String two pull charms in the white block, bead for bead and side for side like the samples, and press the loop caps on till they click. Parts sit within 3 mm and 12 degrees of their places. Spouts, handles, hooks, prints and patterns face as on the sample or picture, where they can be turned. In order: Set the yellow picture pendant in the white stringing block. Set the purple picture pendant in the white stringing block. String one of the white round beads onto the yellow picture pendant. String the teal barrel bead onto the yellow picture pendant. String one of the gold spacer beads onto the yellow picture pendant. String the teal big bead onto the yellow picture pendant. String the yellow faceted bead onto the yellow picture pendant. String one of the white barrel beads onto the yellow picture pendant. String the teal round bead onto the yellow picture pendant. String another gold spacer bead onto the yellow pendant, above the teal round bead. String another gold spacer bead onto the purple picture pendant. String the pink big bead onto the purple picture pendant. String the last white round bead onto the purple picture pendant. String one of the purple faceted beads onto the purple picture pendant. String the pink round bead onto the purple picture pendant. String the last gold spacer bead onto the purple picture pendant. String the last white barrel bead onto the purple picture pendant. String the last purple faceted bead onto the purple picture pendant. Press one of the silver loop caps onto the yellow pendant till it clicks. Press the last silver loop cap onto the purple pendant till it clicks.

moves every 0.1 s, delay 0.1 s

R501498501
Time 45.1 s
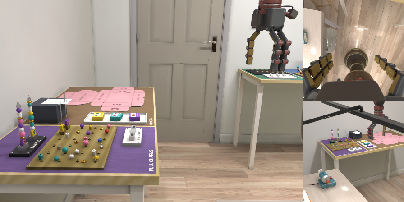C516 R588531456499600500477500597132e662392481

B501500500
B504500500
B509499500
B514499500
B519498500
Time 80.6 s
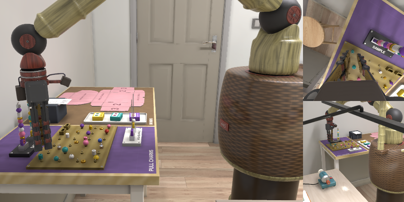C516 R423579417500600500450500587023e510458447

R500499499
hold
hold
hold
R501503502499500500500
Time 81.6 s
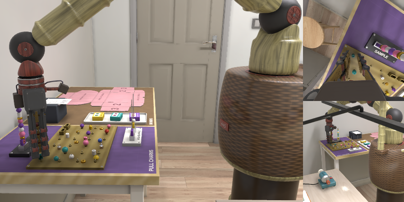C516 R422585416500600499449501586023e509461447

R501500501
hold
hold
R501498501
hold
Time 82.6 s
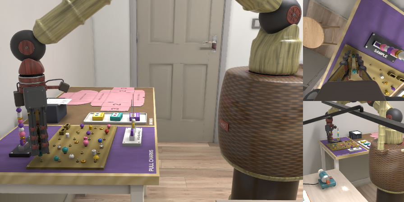C516 R422582417499600499450500586009e509459447

R524469520500507500500
R534472528500509499500
R539476533500509499500
R539477534500509499500
R540478534500509499500
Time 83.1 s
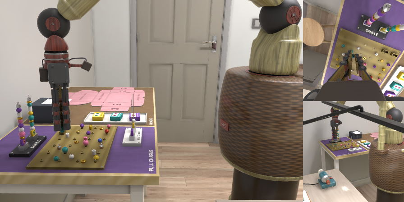C516 R439567431499600499464501593009e521434455

R540478534501510499500
R540478533501510499500
R540478533500509499500
R540478534500509499500
R540478534500509499500
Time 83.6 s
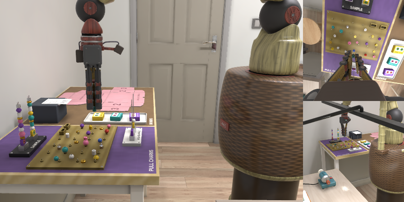C516 R460556448498600499480501598009e537415465

R539478534500509499500
R539479533501509499500
R536484530501508498500
R531489526500507498500
R523493520500505499500
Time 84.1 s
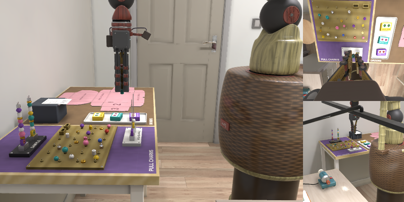C516 R479548464499600499495501600009e552403474

R516497515501504499500
R510499509
R505499505
hold
Re495498500
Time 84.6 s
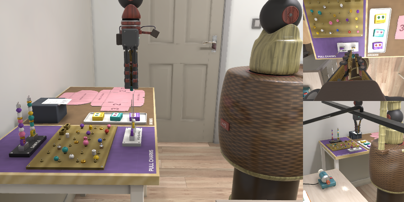C516 R483547469500600499499501600009e555401476

hold
hold
R503501500
R505504500
R505505500
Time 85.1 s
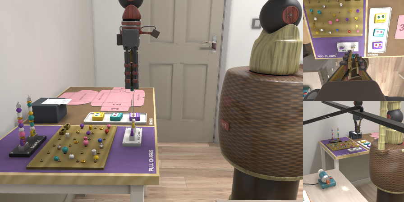C516 R484548469500600500499500600009e555401475

R502505501
R501509501
R501514501
R501522500
R501529500
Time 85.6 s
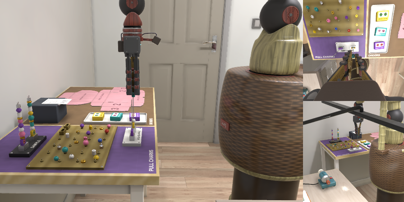C516 R484555469500600500499500600009e550405475

R501534500
R501533501
R502526501
R501517501499500501514
R501509500
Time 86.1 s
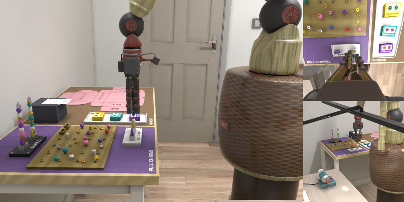C516 R484571469500600499499501600009e541413475

R502505501
hold
hold
hold
hold
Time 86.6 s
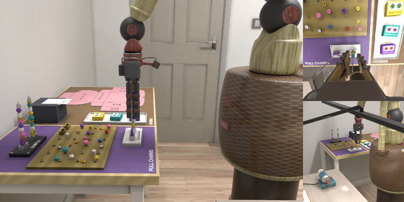C516 R484573469500600499499501600023e540414475

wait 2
R501492500
R501484500
R501469500
R502458501
R500452501
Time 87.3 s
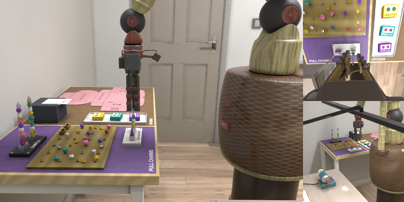C516 R484564469499600499499501600023e544410475

R499454501
R491463502
R481475504
R469492507
R461507508
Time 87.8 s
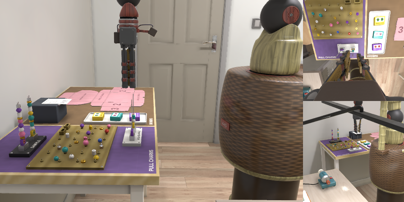C516 R479546470499600499499501600023e554401476

R462525508501501500500
R468538507
R474546506
R477547506
R481545505
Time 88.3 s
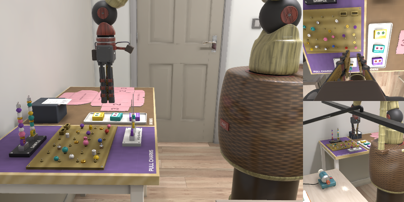C516 R461563473501600500499500600023e535415477

R485540504
R490531502
R495521501
R499512500
R501506500
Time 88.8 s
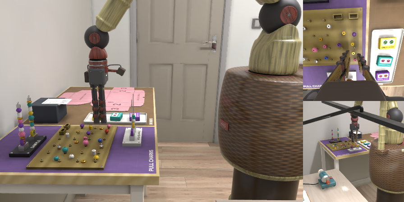C516 R454581474500600500499500600023e523430477

hold
hold
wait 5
R501503500
R501508500
R501511500
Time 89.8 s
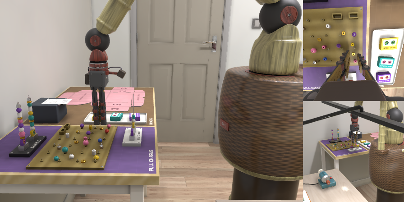C516 R454583474500600500499500600023e521433477

R501510500500500500486
R501507500
R501503500
R501500500
hold
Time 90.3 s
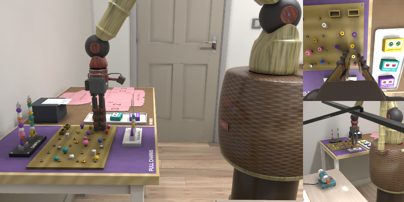C516 R454587474500600500499500600019e520435477

hold
R501499500500500500496
hold
hold
R501492500
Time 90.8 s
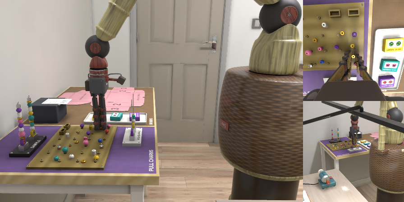C516 R454588474500600500499500600012e520435477

R502484500
R507470499
R513459497
R521452495
R529451494
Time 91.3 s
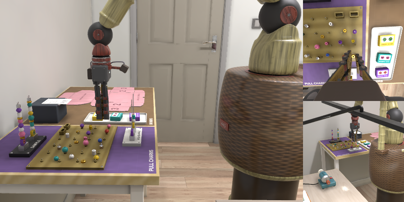C516 R459572473499600500500500600012e529423477

R533452493
R533454493
R533461493
R533470494
R528482494
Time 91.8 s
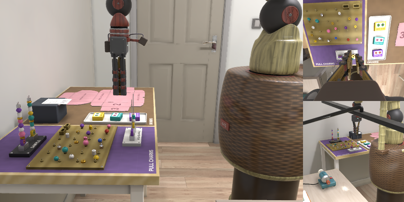C516 R476551470499600500499500600012e549405476

R522492496
R514498498
R507499499
R503499500
hold
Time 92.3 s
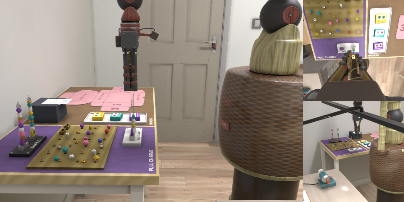C516 R483549468500600500499500600012e553402475

hold
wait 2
R504500501
R506503501
R505505501
R503505501
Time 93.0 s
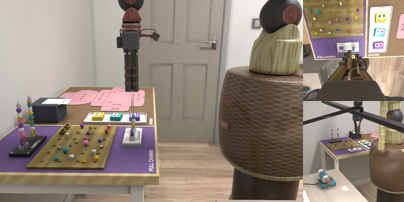C516 R484550468500600500499500600012e553402475

R501506501
R500509501
R500517500
R501524500
R502529500
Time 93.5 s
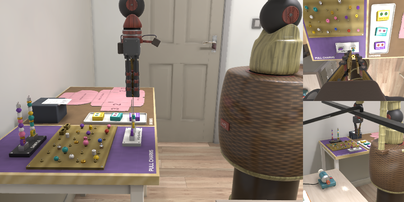C516 R484557468500600500500500600012e548407475

R501529501
R501523501
R501516501500500501514
R502508500
R501503500
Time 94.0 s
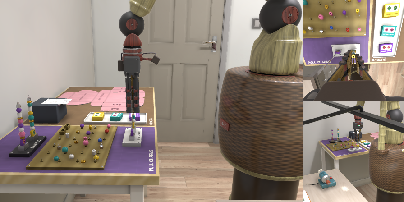C516 R484570469500600500500500600012e542413474

hold
hold
hold
hold
hold
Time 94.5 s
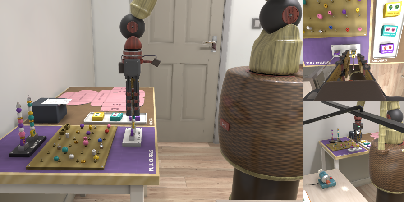C516 R484571468500600500499500600026e542413474

hold
R495498501
R488497500
R477496498
R469496494500502500500
R464500483500503500500
R462504471500504500500
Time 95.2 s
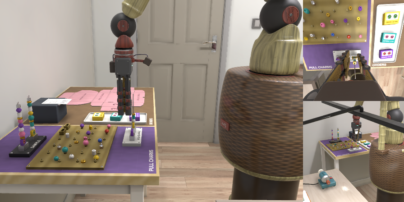C516 R475570467500600500500500600026e537416473

R464507463500504501500
R466507461500504501500
R468507461500504501500
R467507461499504501500
R467508461499504501500
